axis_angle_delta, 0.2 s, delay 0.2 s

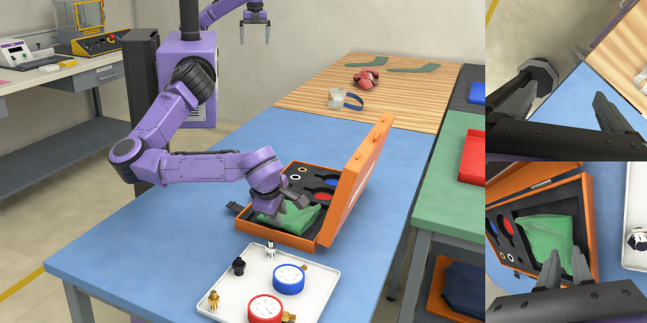R 287 -534 57, 25 43 -87, -43 -75 -50, 22. L 279 420 291, 0 0 -100, 100 0 0, 94. Base. Camera 175 -1412 643, 3 89 -45, 100 -3 0

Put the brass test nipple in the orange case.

right position: -3.2 -5.4 3.7; rotation: -0.51 0.53 -0.68 9.2; gripper: 3.4
left position: 0.0 0.0 0.0
base: 0.0 0.0 0.0
